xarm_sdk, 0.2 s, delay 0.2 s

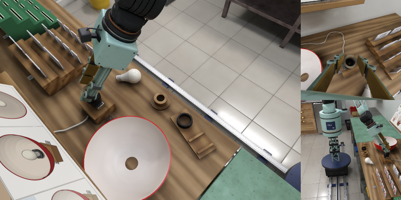R 976 540 143, 32 50 -81, 84 -54 0, 55. Camera 558 629 670, 39 -31 -86, -70 -71 -7
arm.set_servo_cartesian([975.9, 539.9, 143.2, -179.9, -36.4, 57.0])
arm.set_gripper_position(265)

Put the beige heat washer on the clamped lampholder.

arm.set_servo_cartesian([973.9, 539.2, 141.1, -179.7, -36.2, 57.0])
arm.set_gripper_position(237)
